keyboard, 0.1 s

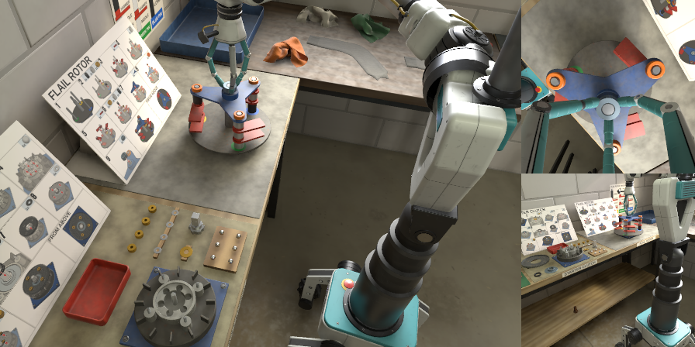R -51 642 934, 0 100 0, -19 0 98, 29, tips 0 -21 198, 18 11 199, -17 11 198. Base. Camera 1624, 4 73 68, 100 -5 0

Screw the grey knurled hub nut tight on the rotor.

> e11 x15
